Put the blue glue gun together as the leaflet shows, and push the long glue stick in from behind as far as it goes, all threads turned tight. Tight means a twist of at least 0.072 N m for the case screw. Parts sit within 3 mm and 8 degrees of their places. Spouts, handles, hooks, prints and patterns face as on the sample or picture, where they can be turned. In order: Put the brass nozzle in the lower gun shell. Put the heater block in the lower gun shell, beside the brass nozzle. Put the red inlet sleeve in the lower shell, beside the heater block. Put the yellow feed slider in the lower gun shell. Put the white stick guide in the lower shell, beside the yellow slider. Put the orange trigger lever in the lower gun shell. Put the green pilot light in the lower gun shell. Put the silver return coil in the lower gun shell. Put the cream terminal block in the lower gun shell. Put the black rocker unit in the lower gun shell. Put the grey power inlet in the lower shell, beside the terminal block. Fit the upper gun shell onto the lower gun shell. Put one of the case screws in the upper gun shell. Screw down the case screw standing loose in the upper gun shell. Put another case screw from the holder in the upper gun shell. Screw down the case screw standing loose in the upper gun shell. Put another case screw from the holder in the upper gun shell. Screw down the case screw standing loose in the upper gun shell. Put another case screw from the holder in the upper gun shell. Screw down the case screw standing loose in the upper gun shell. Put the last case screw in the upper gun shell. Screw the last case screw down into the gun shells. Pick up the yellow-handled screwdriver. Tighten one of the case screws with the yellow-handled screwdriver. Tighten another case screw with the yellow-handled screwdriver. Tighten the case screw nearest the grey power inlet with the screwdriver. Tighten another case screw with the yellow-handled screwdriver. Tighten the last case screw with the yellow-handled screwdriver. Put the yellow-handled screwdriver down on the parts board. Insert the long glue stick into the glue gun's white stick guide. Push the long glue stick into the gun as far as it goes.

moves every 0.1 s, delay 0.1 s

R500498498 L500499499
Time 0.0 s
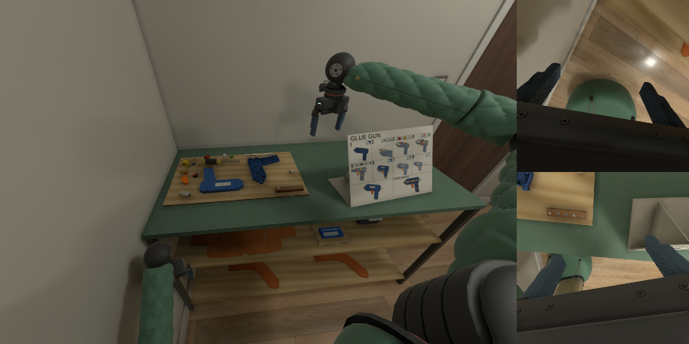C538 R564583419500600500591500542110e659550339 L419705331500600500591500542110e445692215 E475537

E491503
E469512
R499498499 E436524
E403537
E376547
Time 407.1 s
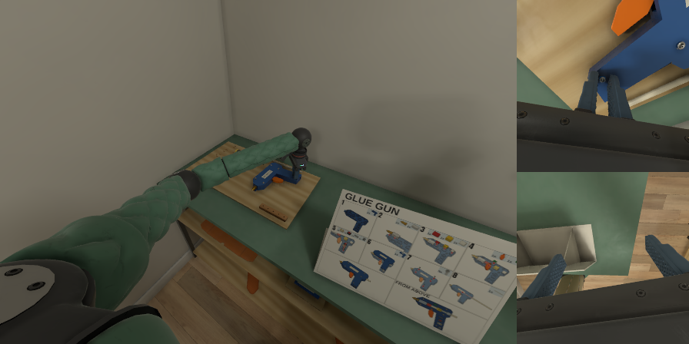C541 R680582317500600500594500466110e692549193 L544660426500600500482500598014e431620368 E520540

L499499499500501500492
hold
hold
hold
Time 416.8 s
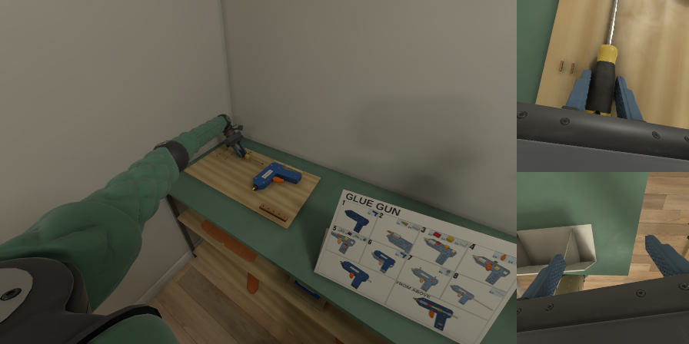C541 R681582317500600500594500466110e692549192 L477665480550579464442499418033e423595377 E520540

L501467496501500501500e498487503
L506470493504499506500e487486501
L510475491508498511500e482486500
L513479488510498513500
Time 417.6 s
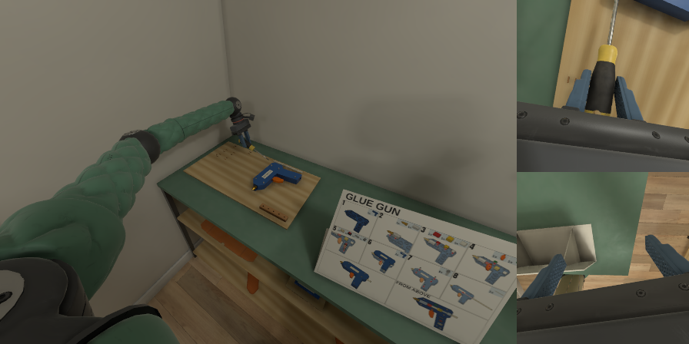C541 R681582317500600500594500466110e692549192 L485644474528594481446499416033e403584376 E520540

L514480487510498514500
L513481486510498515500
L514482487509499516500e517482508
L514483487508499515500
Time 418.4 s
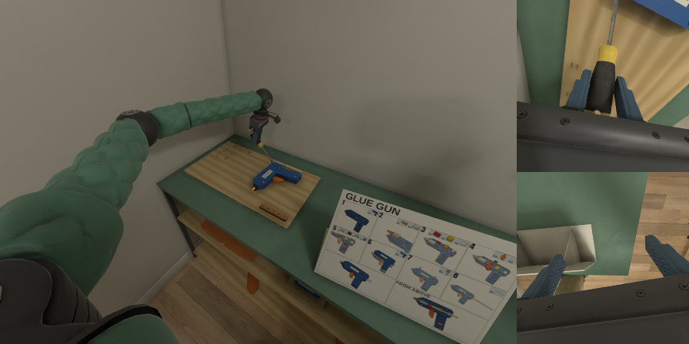C541 R681582317500600500594500466110e692549192 L497630463483598509451500413033e407570379 E520540

L513486487508498515500
L514488486508498516500
L513489486509498516500
L514490486508498516500e538489507
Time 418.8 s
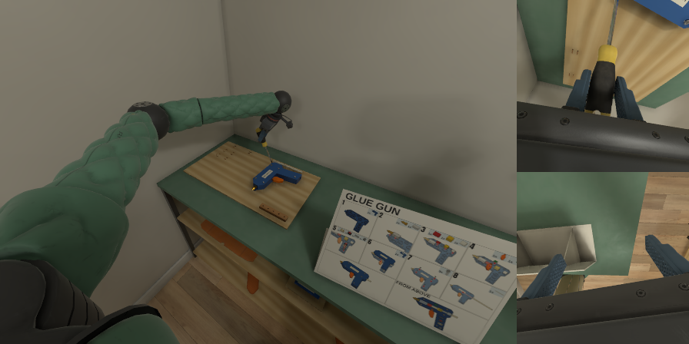C541 R681582317500600500594500466110e692549192 L504625458461590520453500412033e416565382 E520540

L515489486508498516500e542482507
L514489486508498516500e543478506
Re501502509 L513490486508498515500e543478504
L509494490505498511500e535485502
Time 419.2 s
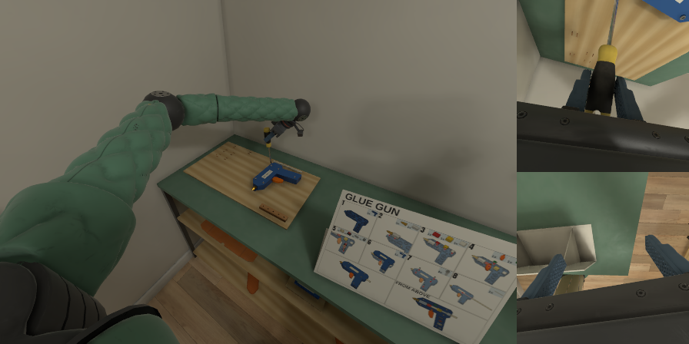C541 R681582317500600500594500466110e692549192 L510621452440575529456500410033e429556384 E520540

L504498495503499506500e525492501
L499502498e517499501
hold
L499497499
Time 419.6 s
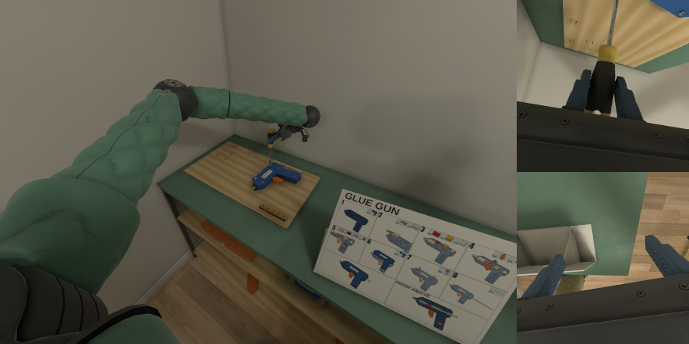C541 R680582317500600500594500466110e691549193 L513620450432565532457500409033e436550385 E520540

hold
hold
hold
L500500499500493500500e521502501
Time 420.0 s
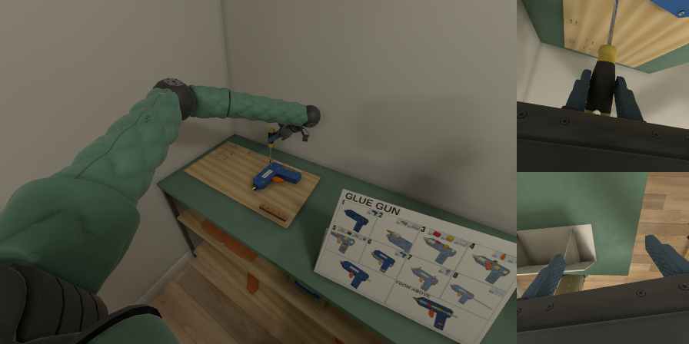C541 R680581317500600500594500466110e692549192 L513620450432566532457500410033e437550385 E520540

L501502498500486500500e529498500
L503503498499483500500e534496499
L502503498499484499500e531498499
L501503498500490499500e527499500
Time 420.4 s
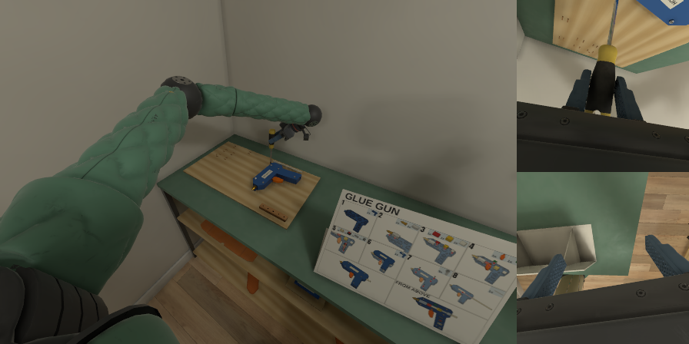C541 R681582317500600500594500466110e692549193 L514622449427566520473499404033e444548385 E520540

L499504499e518499499
L499504499500507500500e512494499
L499504499500514500500e505492499
L498504499500518500500e499495500
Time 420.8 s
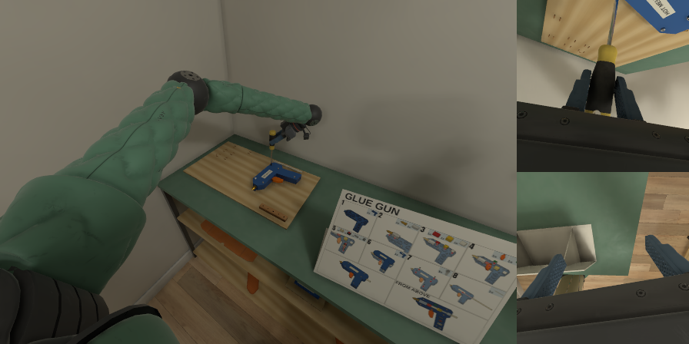C541 R680582317500600500594500466110e691549192 L515624449427566516478499402033e448544385 E520540

L498504501499519500500e495498500
L498504501499519500500e493498500
L499504501499518500500e492496499
L498504500499518499500e490499500
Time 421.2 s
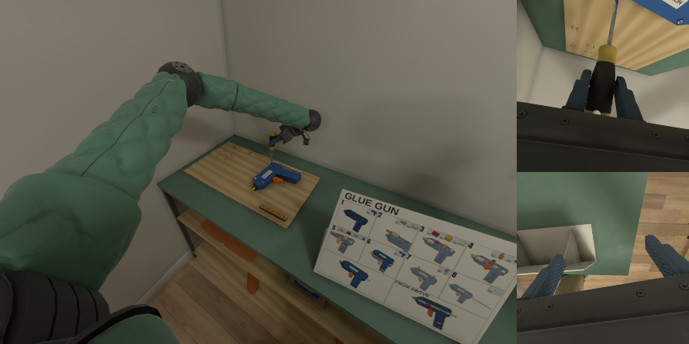C540 R680582318500600500594500466110e692549194 L515624450433566535453500412033e443539385 E520540

L499504500499519499500e485504500
L498504500499520499500e483505500
L499503500499519500500e487504500
L499503500499518500500
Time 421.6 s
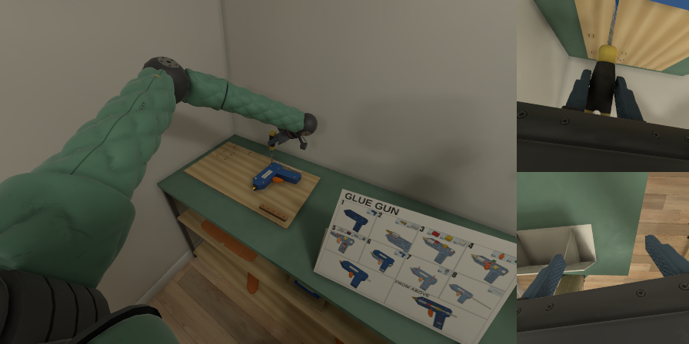C540 R680582318500600500594500466110e692549194 L515624450445566552431500427033e435537384 E520540

L499503500498516500500
L498503499498510500500
hold
hold
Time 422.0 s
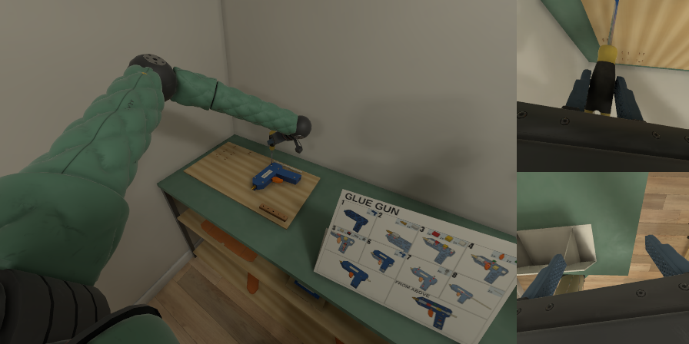C541 R681582318500600500594500466110e692549193 L516624451457566562418500443033e428535383 E520540

hold
L498501499499497500500
L497498499499494500500
L498494499499495500500
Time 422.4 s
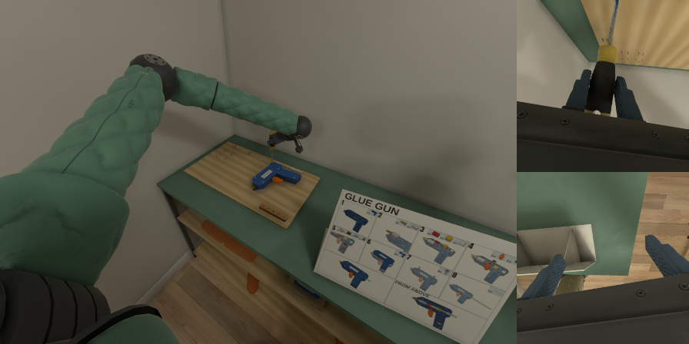C541 R681582318500600500594500466110e692549193 L515624450455566561419500441032e428535383 E520540

L498490499
L496489500
L494492502
hold
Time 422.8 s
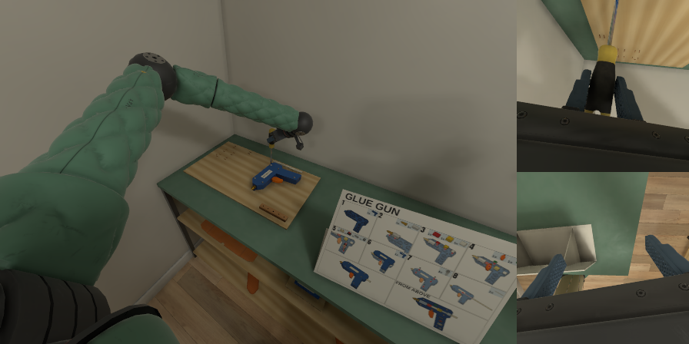C541 R680582317500600500594500466110e692549192 L514621450453566559421499438032e428535383 E520540

L498498500
hold
hold
L502498495500493500500e519503502
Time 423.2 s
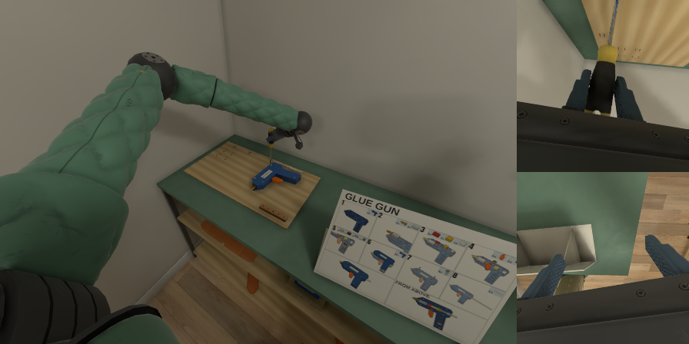C541 R681582317500600500594500466110e692549193 L514621451453566559421499438032e428534383 E520540

L507497490500486500500
L511496488500482500500
L510497488500481500500
L510498487500481500500
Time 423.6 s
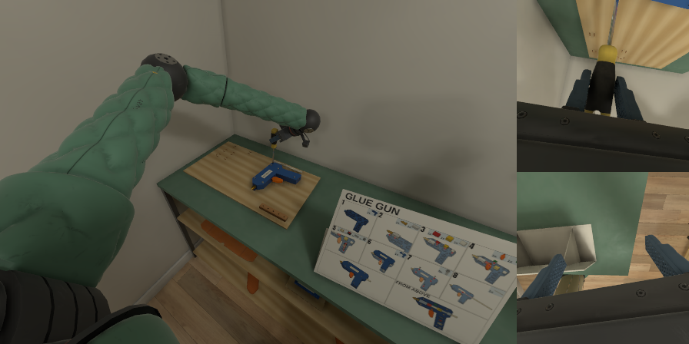C541 R681582317500600500594500466110e692549193 L518620447443566548435499424032e435535384 E520540

L509499488500482500500
L507499490500486499500e529508501
L504500493500491500500e526503500
L501499496501495500500e520502500
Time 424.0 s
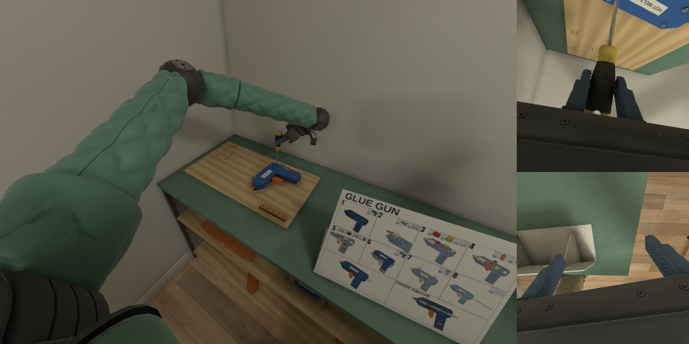C541 R680582317500600500594500466110e691549192 L521620443433567533455499411032e444539384 E520540

hold
L499499499
hold
hold
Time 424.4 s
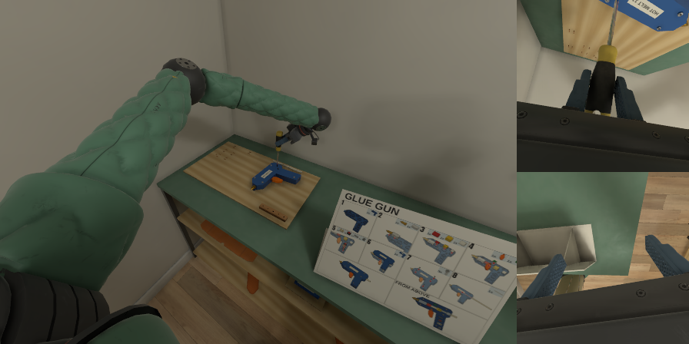C541 R680582317500600500594500466110e691549193 L522621442432566532457500410032e447538384 E520540

hold
hold
L498498500
hold
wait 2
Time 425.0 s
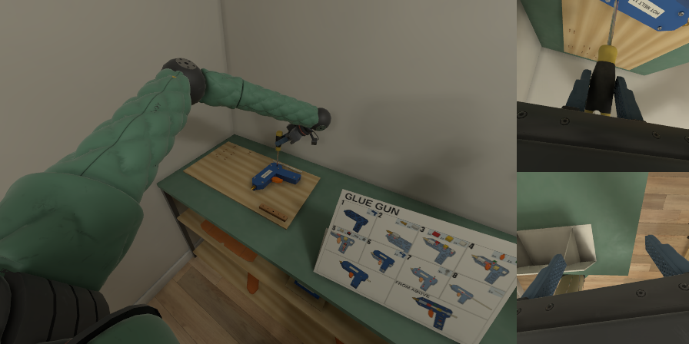C541 R680582317500600500594500466110e691549193 L522620443432566532457500410032e447538384 E520540

L500500499500493500500
L501502498500486500500e525508499
L501503498500483500500e530504498
L501501498500484500500
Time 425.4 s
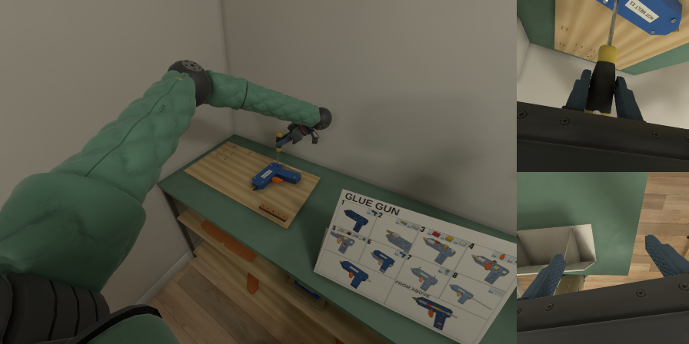C541 R680582317500600500594500466110e692549193 L522622442429566523470500405032e450539384 E520540

L501501498500485500500
L500503498500489500500e516522500
L499503499500497499500
L498505500500505500500
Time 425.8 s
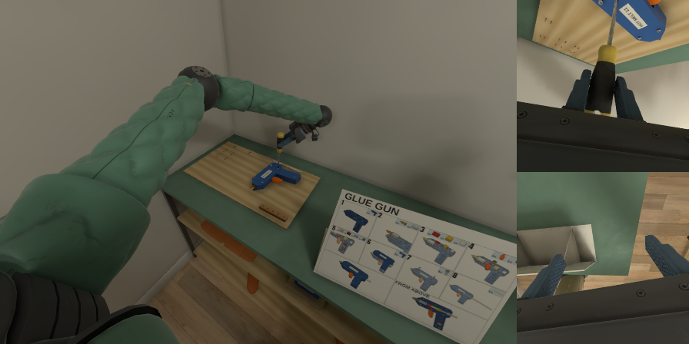C541 R680582317500600500594500466110e691549192 L523623442426567509488500401032e456542384 E520540

L499503500500511500500
L499503500500515500500
L499504500500518500500
L498504500499518499500
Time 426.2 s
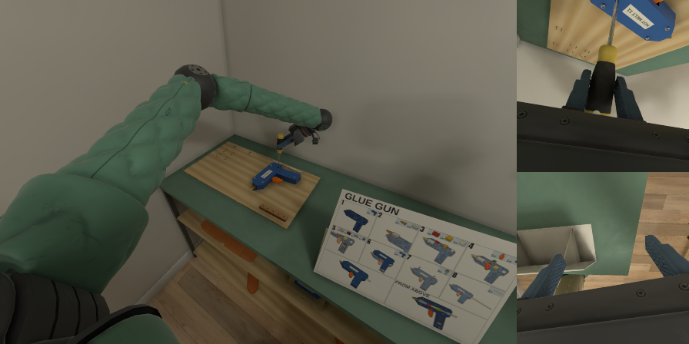C540 R680582317500600500594500466110e691549193 L523624443428566522471500404032e454542385 E520540

L498504501499518499500e495495500
L498504501499519499500e495494500
L499504500499519500500
L498504500499518500500
